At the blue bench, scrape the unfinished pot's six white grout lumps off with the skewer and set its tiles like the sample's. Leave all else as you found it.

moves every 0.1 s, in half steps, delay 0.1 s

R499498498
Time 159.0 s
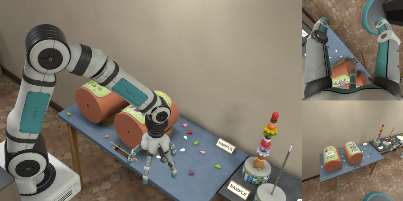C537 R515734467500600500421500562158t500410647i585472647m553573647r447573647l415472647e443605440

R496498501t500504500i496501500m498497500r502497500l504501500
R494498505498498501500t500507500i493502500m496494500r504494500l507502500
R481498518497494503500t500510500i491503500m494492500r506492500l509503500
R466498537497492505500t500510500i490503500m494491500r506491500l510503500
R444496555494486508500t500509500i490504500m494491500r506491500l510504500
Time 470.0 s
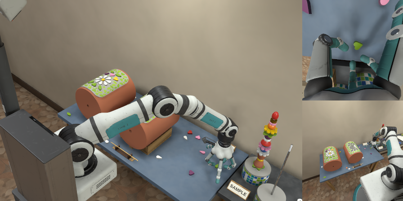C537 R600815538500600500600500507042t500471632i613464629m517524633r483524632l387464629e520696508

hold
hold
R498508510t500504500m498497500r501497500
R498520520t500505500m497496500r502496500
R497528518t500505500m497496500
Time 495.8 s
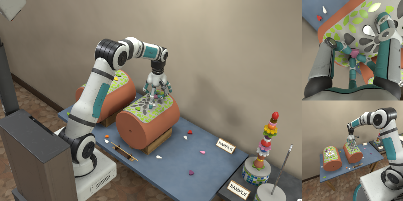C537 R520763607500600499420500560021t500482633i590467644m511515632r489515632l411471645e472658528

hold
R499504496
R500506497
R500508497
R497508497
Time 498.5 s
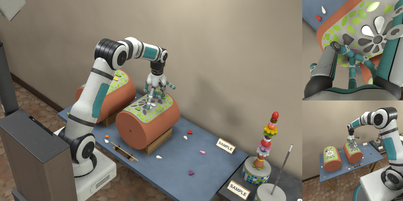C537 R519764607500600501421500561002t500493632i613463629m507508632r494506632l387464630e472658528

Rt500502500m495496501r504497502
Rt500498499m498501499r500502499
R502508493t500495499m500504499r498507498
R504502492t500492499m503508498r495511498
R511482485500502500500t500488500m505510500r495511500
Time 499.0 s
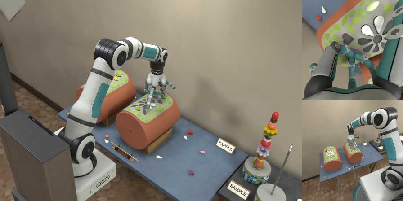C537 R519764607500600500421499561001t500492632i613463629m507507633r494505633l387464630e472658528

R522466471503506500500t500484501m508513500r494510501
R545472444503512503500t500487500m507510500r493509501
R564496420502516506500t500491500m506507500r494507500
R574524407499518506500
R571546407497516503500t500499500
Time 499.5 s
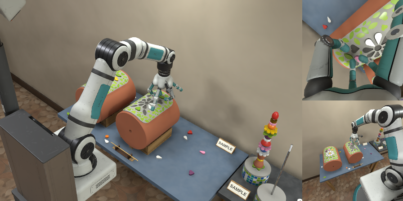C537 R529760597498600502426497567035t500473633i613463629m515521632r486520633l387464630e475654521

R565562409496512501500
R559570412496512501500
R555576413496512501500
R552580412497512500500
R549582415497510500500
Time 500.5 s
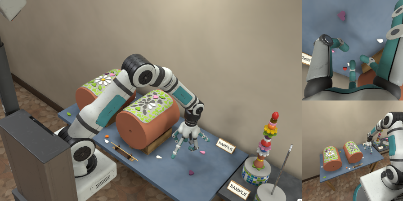C537 R559799550495600499444498583039t500472633i613463629m517522632r484522632l387464630e499666513

R533564431501510494500
R525550445501506494500
R513530466501504494500
R506514482
hold
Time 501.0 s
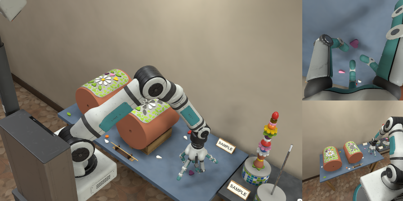C537 R568815534499600500450499587039t500472633i613463629m517522632r484522632l387464630e509674508

hold
hold
hold
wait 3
R492508494t500504500m498498500r502498500
R485518489t500506500m497497500r503496500
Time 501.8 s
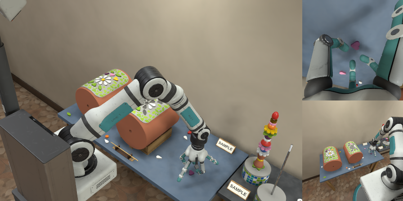C537 R568816533500600500450500587039t500472633i613463629m517522632r484522632l387464630e509674507

R485526489m497497500
R491526495t500505500m497496500r503496500
R495522497t500504500m497496500r503496500
R499514498t500504500m497496500r503496500
R499506498t500504500m497496500r503496500
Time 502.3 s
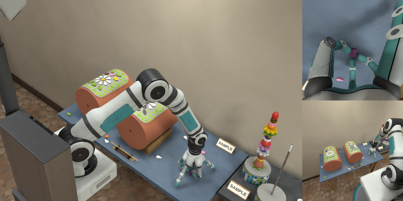C537 R565822532500600500450500587025t500480633i613463629m512517632r488517632l387464630e511677508

Rt500505500m497496500r503496500
Rt500505500m497496500r501498500
Rt500501499m500499499r501499499
Rt500502497i498501502m499498497r502498497l501500501
Rt500503496i495502504r503497497l504501503
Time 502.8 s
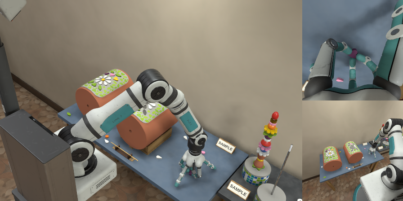C537 R565823532500600500450500587019t500483633i613463629m511515633r489515633l387464630e511677508

Rt500504497i494502505m498497498l506502505
Ri494502505m497497499r503496498l506502505
Rt500504498i494502505m496497498l506502505
Ri494502505r503496497l506502505
Rt500505497i494502504m496496497r504495496l506502505
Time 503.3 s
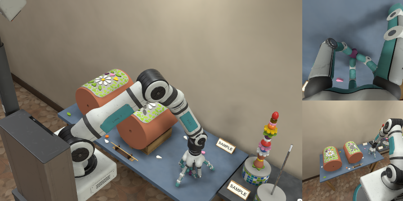C537 R565823532500600500450500587019t500484632i605466636m511514632r489514633l395466636e511677508

R499496498i494502504l506502504
R497486503500502500500i494502504
R492468515498508504500i493502504l503501502
R483446530497514505500t500505497i493502504m496497497r504496497l504501502
R474426547494522508500t500504498i493502504m497498498r503497497l504501502
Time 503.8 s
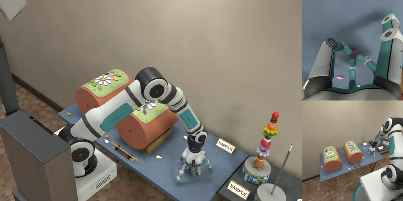C537 R564818534498600499454500589019t500483633i596469641m511514633r489514633l401468641e509675508

R465414564492530509500i495502503r503496497l503501502
R460408570491534511500t500505497i496501502m496497497r504496497l504501502
R458406572489536509500t500505496r504495496
R457406570490536506500t500506496l502501501
R455404571490534503500l502501501
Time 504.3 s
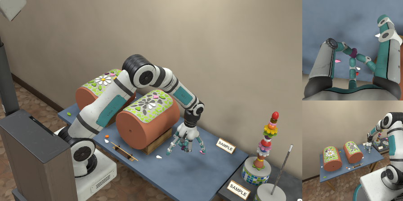C537 R554795551490599492481506598019t500484633i590471645m510514633r489514633l408470644e498666513

R454406573488536502500l502501501
R451408572487536497500
R449414574488538495500
R448418575488542492500
R445430575490544488500
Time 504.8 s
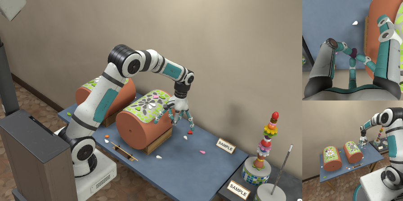C537 R541771571489598485516516597019t500484633i590471645m510514633r489514633l409471645e485658518

R444444576490546482500
R442458577491550476500
R442468580493552472500
R442478577496552470500
R442486574500550469500
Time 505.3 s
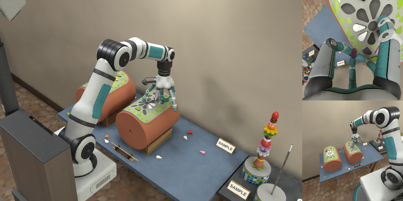C537 R526759592502598479560516579019t500484633i590471645m510514633r489514633l409471645e475657525

R443494572504550468500
R446500569507548468500
R454504557508540472500
R465508542508530478500
R480506522506518485500
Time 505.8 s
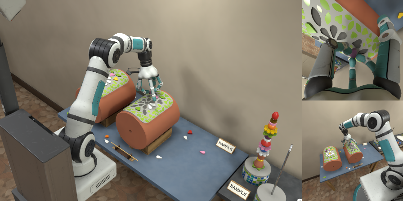C537 R512758610520596478588492547019t500484633i590471645m510514633r489514633l409471645e465660535

R491502511505510493500
Rt500505496m496498497r504496496l502500500
R499498498t500504497m496498498r504496497l501500500
hold
Ri501500500
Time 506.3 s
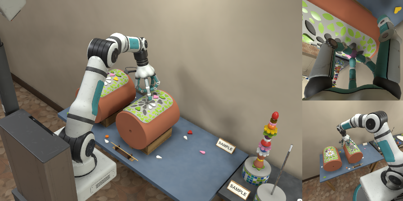C537 R510759613523595479590487541019t500484633i590471645m510515633r490514633l411471645e463661537

Rl499500500
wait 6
R502498496
hold
hold
hold
R501502494500502497500
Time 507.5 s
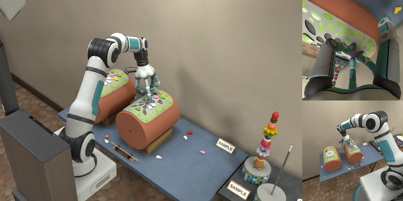C537 R510759613523595479590487541019t500484633i591470645m510515633r490514633l410471645e463661536

R502508493502506496500
R502514493503508497500m498497498
R504518492502506499500
R504518492
R505516493
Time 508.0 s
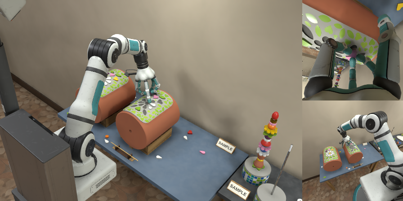C537 R511763612524595479592485537019t500484633i591470645m510515633r490514633l410471645e464662537

R503510495
R502506496
R500504497
Rm498496497r503495496
R503502497t500505497i499500500
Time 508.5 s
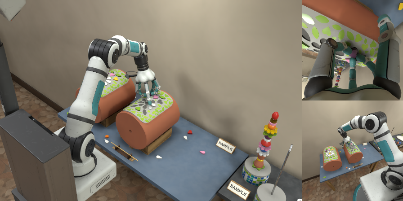C537 R511765611524595479592485537019t500484633i591470645m510515633r490514633l410471645e464662537

R505500496m497495497l501500500
R503500495r504495496
R502500493t500506496m498496497
R499500493
R498502494
R499502496
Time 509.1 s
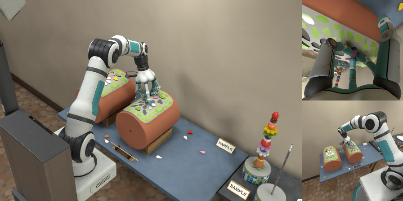C537 R511765611524595479592485537019t500484633i589471645m510515633r490514633l411471645e464662537

R502500496500502500500
hold
R502500496500500500500
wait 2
R500500497500496500500
R500498497498492501500
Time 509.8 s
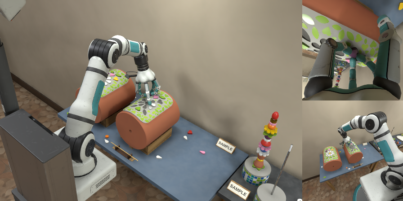C537 R511765611524595479592484536019t500484633i590471645m510515633r490514633l411471645e464662537

R502498499
hold
hold
R503500497
Rt500505497i499501500m498495497r503494496
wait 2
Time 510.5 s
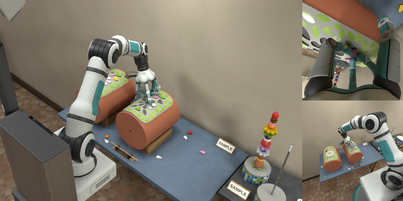C537 R512765611524595479591485539019t500483633i589471645m510515632r490514633l411471645e464663537

hold
R500498497502502499500
hold
R502498499500502500500
R502500499
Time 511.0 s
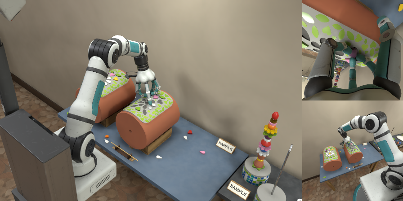C537 R512765611524595479591485538018t500483633i588471645m510514632r490514633l411471645e464662537

hold
hold
R502500496
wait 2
Rt500503498m499498499r501497498
R500498497t500501500m499500500r500499500
R499492498t500499500m500501500r500501500
R497488500m501501500r499501500
R499488498t500498500m501501500r499502500
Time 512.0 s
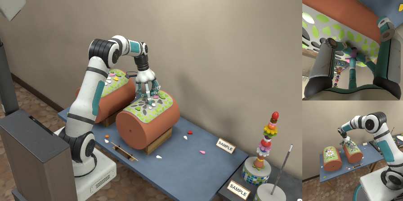C537 R512765611524595479591485538019t500483633i588471645m510514633r490513633l411471645e464663537

Rt500497500i506498497m502502500r498503500l494498497
R500498497i512496494l486496492
Rt500498499i517494490l484495490
Ri514495491l485495490
Ri511496492l490497492
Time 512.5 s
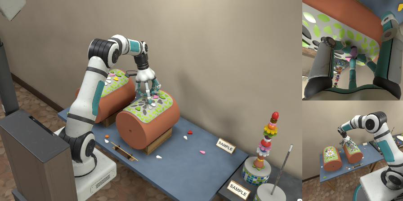C537 R511764612524595479591485538025t500479633i599468640m512516632r488516633l400468639e464662537

R497496500t500504500i510497492m498497500r502497500l491497493
R494496502501500502500t500505500m497496500r503496500
R493496501t500505500r503496500
R496498498t500505500m497496500r503496500
R500502497t500505500m497496500r503496500
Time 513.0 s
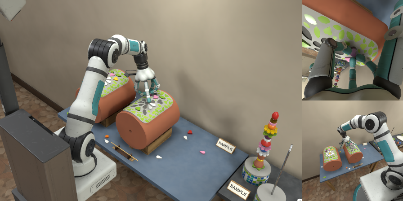C537 R510763612524595479591486538018t500483633i613463629m510514633r490514633l387463629e464662537

R502508496t500505500m497496500r503496500
R503510495t500505500m497496500r503496500
R503512495t500505500m497496500r503496500
R503512495t500505500m497496500r503496500
Rt500504501m496496501r504496501
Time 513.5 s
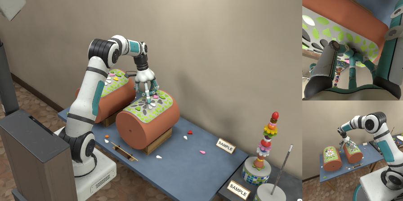C537 R511765612524595480591485538004t500491632i613463629m507508633r494508632l387463629e464663538

Rt500503501m496496502r504496502
Rt500503497i499500501m497497497r504498497l501500501
Rt500512489i497501503m492491490r509491490l504501503
R499508493t500510490m493493491r507494491l503501503
R501500494t500498497i499500501m499502497r501503497l501501501
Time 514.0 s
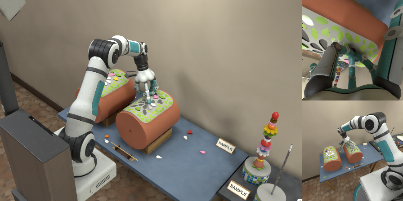C537 R511765612524595480591485538000t500494632i612463630m506505633r494505632l388463630e464663538

R502488493500496503500t500484502i501500499m507512501r493513501l498500498
R506470492498488507500t500483501i502499498m508515501r492515501
R518460487496478514500t500483502m508513502r492513502l497499497
R539464478494464524500i502499498m505508501l498499498
R558474470493454529500t500496500
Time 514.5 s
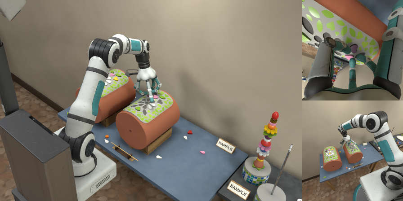C537 R513761611520596480588491546027t500479632i611464631m512517632r487517632l391465633e465661536

R566484463494448531500i501500499l496499496
R567492462499446530500l496499496
R569500461502444527500
R572508458503444526500
R573516460505442525500
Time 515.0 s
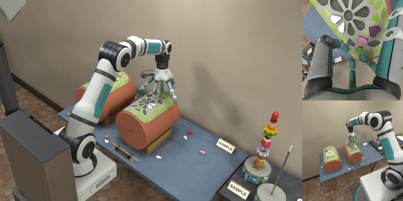C537 R529758603503598482556513582035t500474632i611464630m515521633r485520633l390465632e476663532

R572524461508442522500
R570534459511442519500
R569546461511442517500
R567556462512442514500
R564568467515442511500
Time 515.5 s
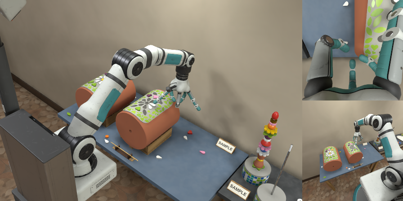C537 R548766593491599488504512599035t500474632i611464631m515521633r485520633l390465632e489669529

R559574471516442507500
R553580476514442504500
R545586486514442501500
R533594496516442500500
R519596507516440497500
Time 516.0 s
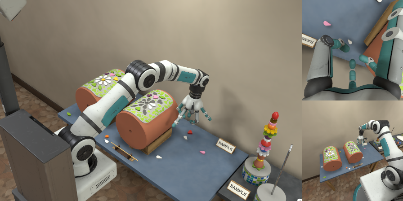C537 R563787587488599495452499588035t500474632i611464631m515521633r485520633l390465632e501682529

R507592518513438494500
R497584528510438494500
R493570532509444492500
R489552527508456494500
R491530521506470495500
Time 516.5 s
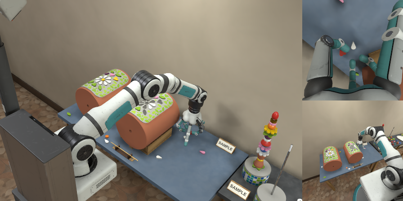C537 R566811592493600500413493548035t500474632i611464631m515521633r485520633l390465632e505696534

R493514511503482497500
R497506503
R499500498502498499500
hold
hold
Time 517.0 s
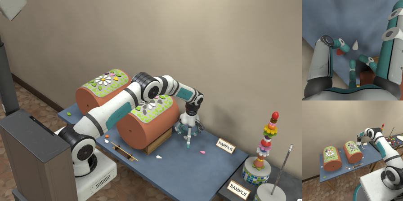C537 R564816596495600502406494534035t500474632i611464631m515521633r485520633l390465632e504698536

hold
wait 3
R496508493500502500500t500503500m498497500r502497500
R494518490t500505500m497496500r503496500
R494526490497502500500m497496500r503496500
R495526491t500504500m497495500r503496500
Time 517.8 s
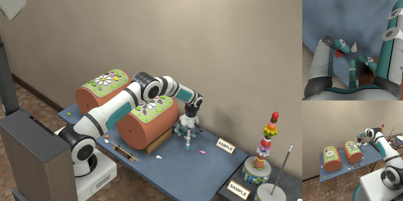C537 R564818594495600502406495535029t500478632i611464631m513518633r487518633l390465632e504698536

R496522495500502500500t500504500m497495500r503496500
R499516498t500504500m497495500r503496500
Rt500504500m496495499r503496499
R500500497t500504500m496496499r503496499
Rt500500499m499499499r501500500
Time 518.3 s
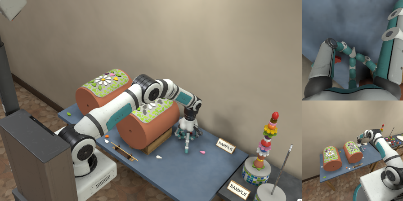C537 R563823594495600501407495536016t500483633i611464631m509512633r490513633l390465632e505702536

Rt500502498i501500499m499498498r501499499l498499498
Rt500504496i498501502m498497496r503497497l501500500
Rt500505496i495502505m497496496r503496496l504501503
Rt500505497i493502506r503497497l506502505
Ri493502506l505501504
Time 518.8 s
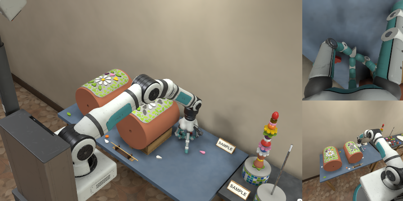C537 R563823594495600502407495536013t500484631i608465634m508511632r491511631l394466636e505701536

Ri494502504m498496498r502498499l504501503
Ri495501503
Ri495501503l504501503
R499496498i494502504
R500490497
